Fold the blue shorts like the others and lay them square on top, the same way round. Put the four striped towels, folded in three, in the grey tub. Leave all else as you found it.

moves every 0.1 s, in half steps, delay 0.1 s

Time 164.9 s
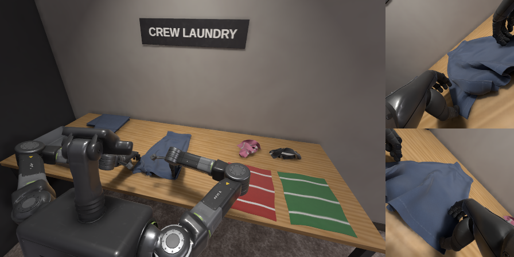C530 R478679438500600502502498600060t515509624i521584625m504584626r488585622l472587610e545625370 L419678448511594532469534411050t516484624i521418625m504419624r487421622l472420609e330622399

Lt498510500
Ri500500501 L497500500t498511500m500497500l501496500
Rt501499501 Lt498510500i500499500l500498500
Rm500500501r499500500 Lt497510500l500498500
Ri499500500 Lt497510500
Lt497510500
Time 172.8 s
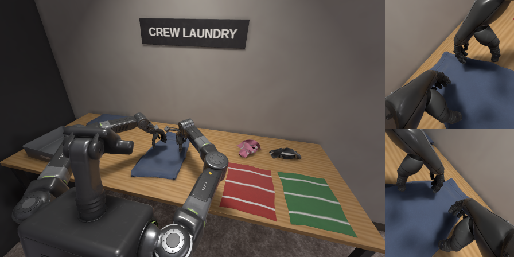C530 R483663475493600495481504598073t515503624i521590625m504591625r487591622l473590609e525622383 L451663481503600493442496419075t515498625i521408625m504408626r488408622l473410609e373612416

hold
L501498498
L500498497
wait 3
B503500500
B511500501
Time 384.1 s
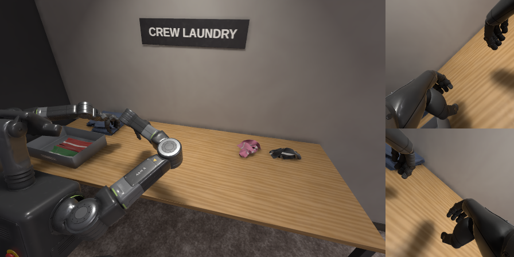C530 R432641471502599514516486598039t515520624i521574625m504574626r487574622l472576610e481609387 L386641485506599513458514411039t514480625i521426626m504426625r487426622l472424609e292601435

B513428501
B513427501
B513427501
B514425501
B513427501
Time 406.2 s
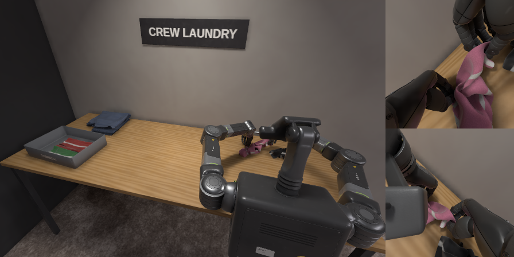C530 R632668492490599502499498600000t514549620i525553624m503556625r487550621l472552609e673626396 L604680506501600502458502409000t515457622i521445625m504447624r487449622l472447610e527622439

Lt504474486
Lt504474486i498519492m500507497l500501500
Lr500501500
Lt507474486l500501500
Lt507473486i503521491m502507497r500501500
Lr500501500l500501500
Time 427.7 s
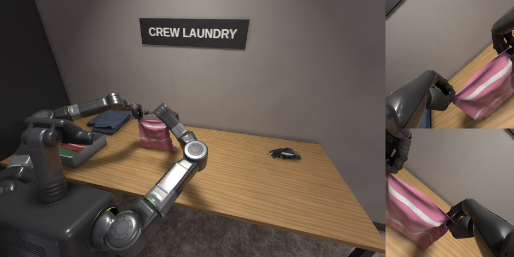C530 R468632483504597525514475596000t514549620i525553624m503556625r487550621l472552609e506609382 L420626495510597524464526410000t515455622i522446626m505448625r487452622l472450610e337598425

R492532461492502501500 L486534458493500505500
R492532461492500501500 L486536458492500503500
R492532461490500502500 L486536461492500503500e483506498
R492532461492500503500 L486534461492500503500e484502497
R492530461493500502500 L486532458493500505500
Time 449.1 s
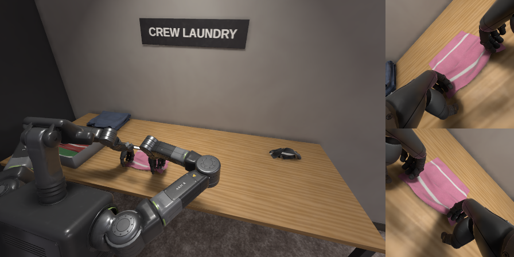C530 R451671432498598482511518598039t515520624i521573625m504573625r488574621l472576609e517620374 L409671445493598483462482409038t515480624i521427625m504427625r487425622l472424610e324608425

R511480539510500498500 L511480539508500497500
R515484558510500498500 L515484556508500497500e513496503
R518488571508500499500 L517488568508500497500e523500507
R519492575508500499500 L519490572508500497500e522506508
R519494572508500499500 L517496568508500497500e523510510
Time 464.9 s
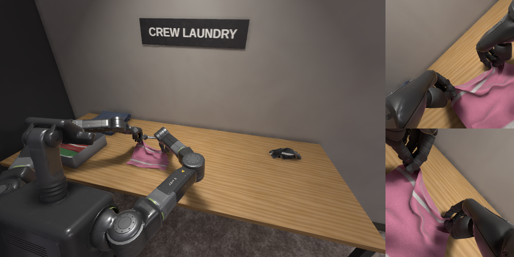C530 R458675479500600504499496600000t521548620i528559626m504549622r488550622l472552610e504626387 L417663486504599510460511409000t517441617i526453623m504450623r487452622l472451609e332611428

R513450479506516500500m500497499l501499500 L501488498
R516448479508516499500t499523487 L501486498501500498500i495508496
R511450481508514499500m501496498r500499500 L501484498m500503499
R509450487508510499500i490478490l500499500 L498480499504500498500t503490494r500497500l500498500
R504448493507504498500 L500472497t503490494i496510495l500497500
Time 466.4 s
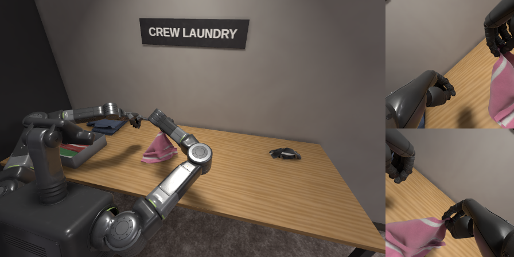C530 R462635474503597524513476596000t520549620i531557626m504550623r488548622l472550610e509609380 L417635486510597522461524411000t515440618i523450622m504451623r487449622l472448609e329600424

R504446514506500500500 L504446514507500498500t497518506m499497502
R505446515507500498500 L507448517505500497500t497517505i501498501
R507448519508500499500 L506448521505500497500t496516505i501498501
R507450522508500499500 L507450522507500498500i502497502
R507452522506500500500 L506452524507500498500t496515505
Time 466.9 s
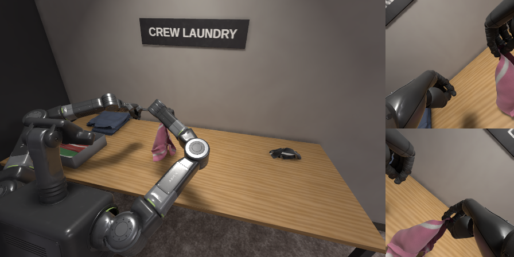C530 R463622478504596529513471595000t520549620i531557626m504550623r488548622l472550610e506604381 L419622491512596527462529412000t514442617i524451623m503452623r487449622l472448609e332597423

R506454524506500500500 L507454522505500497500e524488500
R507456525508500499500 L506456524505500497500e521488497
R507460525508500499500 L507458525507500498500e527490500
R510462528507500498500 L509462529507500498500e528496501
R509462532507500498500 L509462532508500497500t495513504i501497501
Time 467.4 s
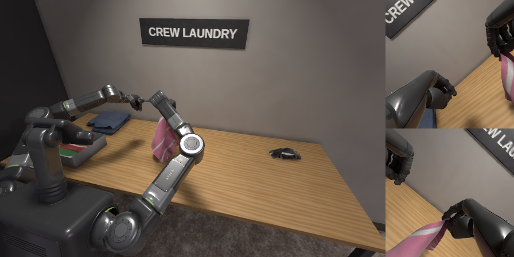C530 R466611485504594534513465593000t520549620i531557626m504550623r488548622l472550610e501600383 L421611498514594531462534414000t515444618i525450625m503452623r487449622l472448609e338593423

R509464535508500499500 L509466535508500497500i502497501
R510466538508500499500 L510468538505500497500t495513504
R511470536 L511472536505500497500
R509476532506502500500 L511476530505500497500i501498501
R507482522506500500500 L506482524t495511504
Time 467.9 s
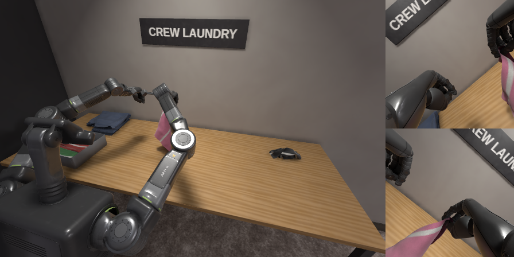C530 R468602496505592539512460591000t520549620i531557626m504550623r488548622l472550610e492598387 L424602508516592536463540416000t515447618i526448625m503452623r487449622l472448609e347593424

R505486515504500498500 L504484517504500498500
R503490508 L503490508
L502496501i499500500
R500498497503500500500
Li499501500
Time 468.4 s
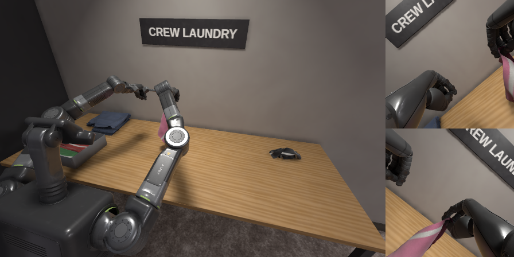C530 R470599500506591541512458590000t520549620i531557626m504550623r488548622l472550610e487597389 L425600513517591538463542417000t515449618i527447626m503452624r487449622l472448609e352593424

hold
hold
Li500501499
hold
hold
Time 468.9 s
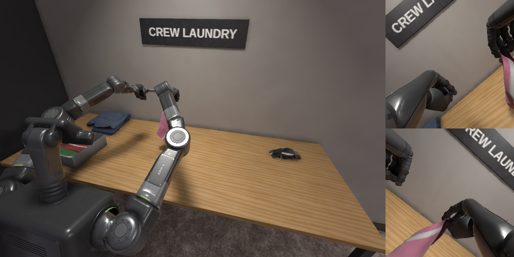C530 R470600500506590542512457590000t520549620i531557626m504550623r488548622l472550610e488597389 L425600513517591538463542417000t514450619i526448626m503451624r487449622l472448609e352594424

Li499500500
hold
hold
hold
hold
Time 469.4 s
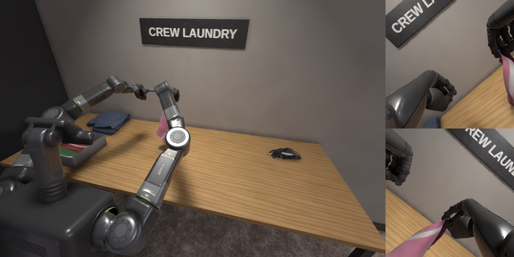C530 R470600500506590542512457590000t520549620i531557626m504550623r488548622l472550610e488597389 L425600513517591538463542417000t514450619i525448626m503451624r487449622l472448609e352594424

Li500501499
hold
hold
hold
Li499501500
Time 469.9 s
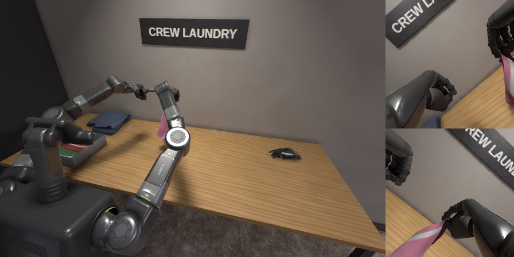C530 R470600500506590542512457590000t520549620i531557626m504550623r488548622l472550610e488597389 L425600513517591538463542417000t514450619i526448625m503451624r487449622l472448609e352594424

hold
hold
hold
hold
hold
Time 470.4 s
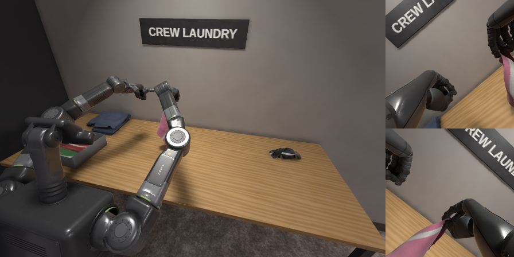C530 R470600500506590542512457590000t520549620i531557626m504550623r488548622l472550610e488597389 L425600513517591538463542417000t514450619i525448625m503451624r487449622l472448609e352594424

hold
hold
hold
hold
hold
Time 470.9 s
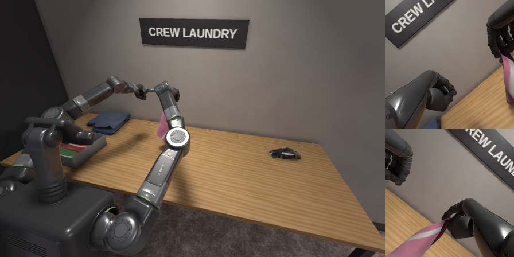C530 R470600500506590542512457590000t520549620i531557626m504550623r488548622l472550610e488597389 L425600513517591538463542417000t514450619i525448625m503451624r487449622l472448609e352594424

hold
hold
hold
hold
hold
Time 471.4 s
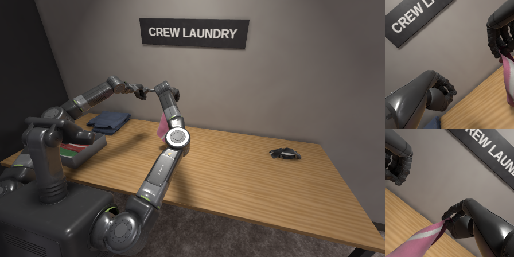C530 R470600500506590542512457590000t520549620i531557626m504550623r488548622l472550610e488597389 L425600513517591538463542417000t514450619i525448625m503451624r487449622l472448609e352594424

hold
hold
hold
hold
hold
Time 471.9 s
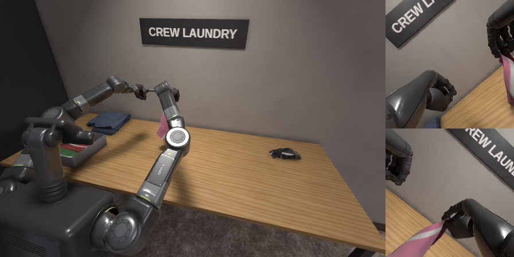C530 R470600500506590542512457590000t520549620i531557626m504550623r488548622l472550610e488597389 L425600513517591538463542417000t514450619i525448625m503451624r487449622l472448609e352594424

hold
hold
hold
hold
hold
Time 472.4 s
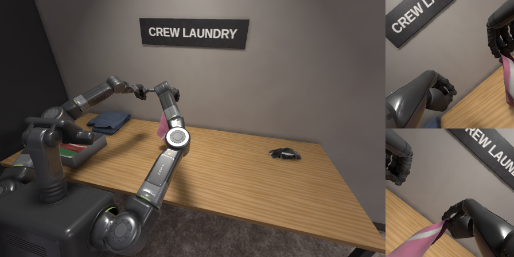C530 R470600500506590542512457590000t520549620i531557626m504550623r488548622l472550610e488597389 L425600513517591538463542417000t514450619i525448625m503451624r487449622l472448609e352594424

hold
hold
hold
hold
hold
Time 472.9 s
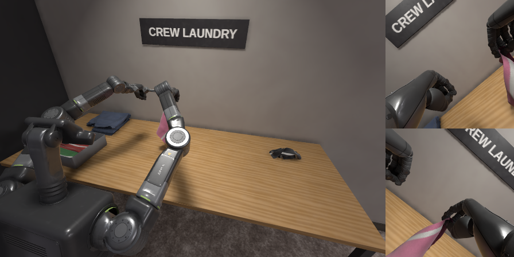C530 R470600500506590542512457590000t520549620i531557626m504550623r488548622l472550610e488597389 L425600513517591538463542417000t514450619i525448625m503451624r487449622l472448609e352594424

R494496489497498500500 L494498492
R487496481 L486500485499500502500
R480496472497496500500 L477500477497500503500t495510503m499496501r500498500l500498500
R475498465496494502500 L473502474495502503500t495514504i500497500m499493502r500495500l500495500
R470498455493492502500 L468504467493502502500t495516504i501495500m499491502r500493500e457496494
R470496450492490501500 L463508463493502502500t497512502i500494500r500494500l501494500e453492493
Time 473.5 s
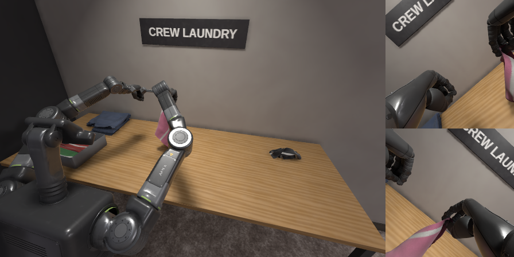C530 R466600495504592540510460591000t520549620i531557626m504550623r488548622l472550610e491597387 L421600509516592537462540416000t512455621i525448625m502448625r487447622l472446609e346593424

R472496447492490501500 L466508460495502503500t500506501i498495500m501496500r500495500l500495500e454500495
R478496446492492501500 L470512461493500505500t502504501i497496501m501496500r500496500l500495500e463500494
R482502447492492501500 L478512462492500503500t502502501m501497500
R488508447494492500500 L482514463493500502500t502502501i499497500m501498500r500498500l500497500
R494520449494494500500 L483520461493500502500t502501501
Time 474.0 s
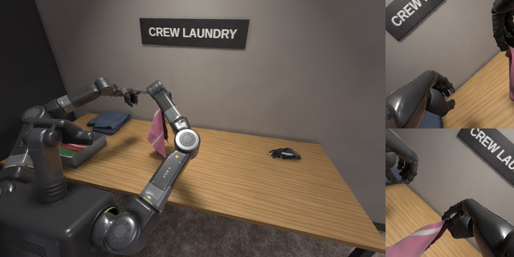C530 R459600483501594534503466594000t520549620i531557626m504550623r488548622l472550610e498596382 L413603501514594532461535415013t511468623i523441626m503440626r487440622l472438609e334592422

R497528449492494501500 L485522463495500503500i499498500m500498500r500498500l500498500
R498538451492494501500 L485522466493500505500t502500500
R501542450494494500500 L485524466493502502500t501501500i499498500m500498500r500498500l500498500
R502546452494494500500 L488526465493502502500t501501500
R502548452493496499500 L488526465495500503500t501502500i500498500m500498500r500498500l500498500
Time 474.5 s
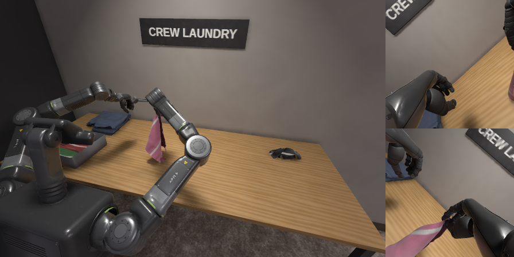C530 R458608469499596529498471596000t520549620i531557626m504550623r488548622l472550610e508599377 L409610490512596526460529413017t514469624i522438626m503437626r487437622l472435609e326594420

R503546454493496499500 L491526468495500503500
R503544457493496499500 L492524469495500503500t501502500i500498500m500498500r500498500l500498500
R501544459492496501500 L494524468495500503500
R501544459492498501500 L495524469493500502500t501502500i500498500m500498500r500498500l500498500e488500495
R501544459493498499500 L495526469493500502500t500501500
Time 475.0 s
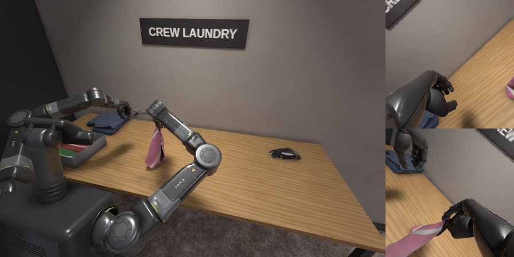C530 R458621458499597523494477597000t520550620i531557626m504550623r488548622l472550610e516605371 L406617482510597522459524412022t515472624i521435625m504435626r487434622l472432609e320596419

R503544460493498499500 L497524470495500503500t500502500i500498500r500498500l500498500
R504546461493498499500 L498524472495500503500t500501500
R506546463493498499500 L498524472495500503500t500502500i500498500m500498500r500498500l500498500
R506548463493498499500 L500524473496500502500
R504548461494498500500 L500524473496500502500t500502500i500498500l500498500
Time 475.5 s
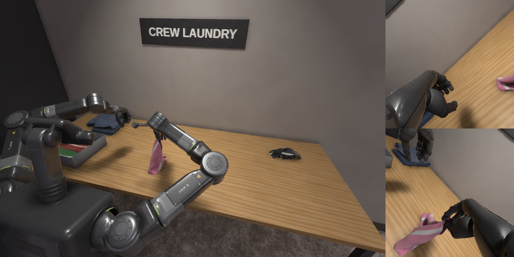C530 R459633448499598517492483598000t520550620i531557626m504550623r488548622l472550610e521610366 L405624475507598516459518411026t515474624i521432625m504433626r487432622l472430609e318596418

R503548463494498500500 L500524473496500502500
R505548464494498500500 L498524475495500503500t500502500m500499500r500498500
R505548464493500499500e516516482 L500524476495500503500l500499500
R503548463493500499500e514514481 L501522474496500502500t500502500i500499500m500498500l500498500e498502499
R502548464494500500500e513516482 L503522476496500502500e498500499
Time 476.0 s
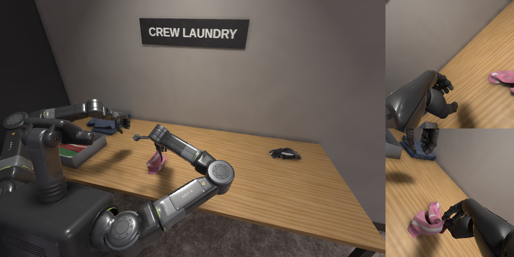C530 R461647438499599512491488599000t520550620i531557626m504550623r488548622l472550610e526615361 L405631469505599513459514410031t515476624i521431625m504431626r487430622l472428609e316598418

R502546464 L503520476496500502500t500502500i500498500m501498499r501499500
R505550464496500499500 L504524477496500502500
R503550466496500499500 L504522477496500502500i500498500m500498500r500498500l500498500
R503550466494500500500 L506522478
R502548467 L506522478496500502500t500501500
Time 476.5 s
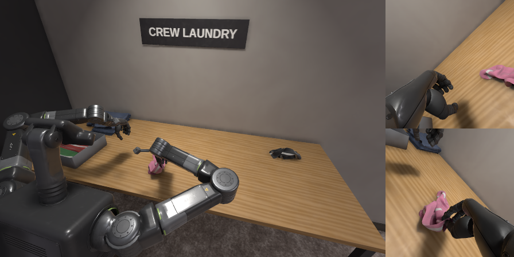C530 R462660429499600508491492599000t520550620i531557626m504550623r488548622l472550610e530620356 L406638463504600509459510410035t515478624i522428626m504428625r488428622l472426609e316599419

R502542470497500500500 L504518480
R501534474 L504514483t500501500i499499500m500499500r500499500
R501526480498500499500 L502510489499500502500
R501518487498500499500 L502508491
R501510493
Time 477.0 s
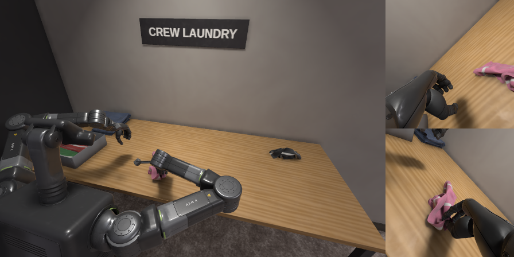C530 R462671422499600506491494599000t519550620i531557626m504550623r488548622l472550610e532625352 L407643458503600507458508409037t514479624i521427626m504427625r487426622l472425609e317600419

L500500497
hold
R498496499
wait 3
R498498499
hold
hold
R497490500 L497498500500502497500
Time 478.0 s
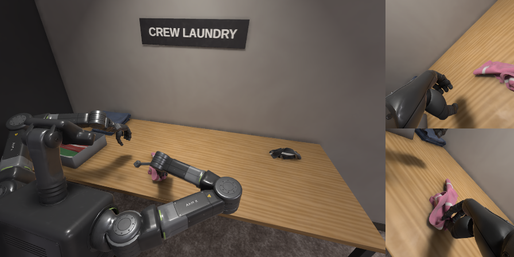C530 R462672422499600505491495599000t520550620i531557626m504550623r488548622l472550610e532626352 L407643458503600507458507409038t514479624i521427626m504426625r487426622l472425609e317600420

R499482502503498500500 L494496500497502495500
R497472503503496500500 L492494501495502493500
R496466505503494500500 L490494502495504490500
R495456506504494501500 L489494504495506488500
R495450506507494501500 L488494505492504485500
